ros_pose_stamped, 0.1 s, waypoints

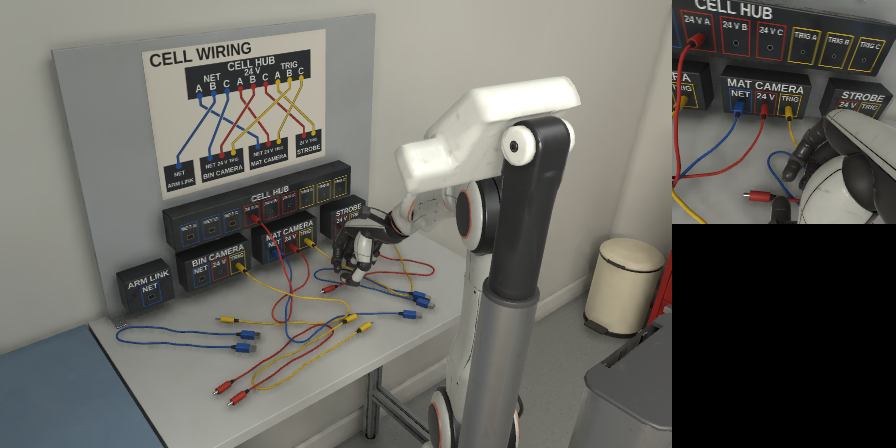R 557 -134 31, 13 41 -90, 95 -32 -1, 9, tips 24 45 155, 25 88 157, 9 62 105, -14 57 94, -30 56 84. Base. Camera -317 573 772, 69 -55 -47, -62 -79 1
pose: {position: {x: 0.5569, y: -0.1338, z: 0.0305}, orientation: {x: -0.793, y: -0.569, z: -0.175, w: 0.132}}
gripper: {position: 0.0087}
thumb: {thumb_x: 0.0239, thumb_y: 0.0451, thumb_z: 0.1548}
index: {index_x: 0.0248, index_y: 0.0884, index_z: 0.1567}
middle: {middle_x: 0.0090, middle_y: 0.0616, middle_z: 0.1051}
ring: {ring_x: -0.0141, ring_y: 0.0572, ring_z: 0.0938}
little: {little_x: -0.0303, little_y: 0.0560, little_z: 0.0841}
base: {forward: 0.0000, left: 0.0000, turn_left: 0.000}

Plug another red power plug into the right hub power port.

pose: {position: {x: 0.5656, y: -0.1130, z: 0.0018}, orientation: {x: -0.793, y: -0.568, z: -0.174, w: 0.132}}
gripper: {position: 0.0092}
thumb: {thumb_x: 0.0239, thumb_y: 0.0452, thumb_z: 0.1548}
index: {index_x: 0.0246, index_y: 0.0892, index_z: 0.1570}
middle: {middle_x: 0.0089, middle_y: 0.0622, middle_z: 0.1049}
ring: {ring_x: -0.0142, ring_y: 0.0572, ring_z: 0.0940}
little: {little_x: -0.0305, little_y: 0.0560, little_z: 0.0840}
